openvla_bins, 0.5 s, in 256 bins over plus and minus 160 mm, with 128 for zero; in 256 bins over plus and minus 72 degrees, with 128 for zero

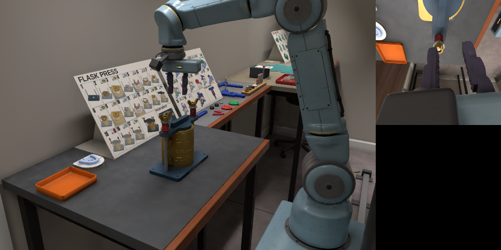R -43 -102 918, -1 94 35, 97 9 -21, 29. Camera 483, 0 -94 -35

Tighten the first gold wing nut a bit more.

148 119 152 129 48 98 103
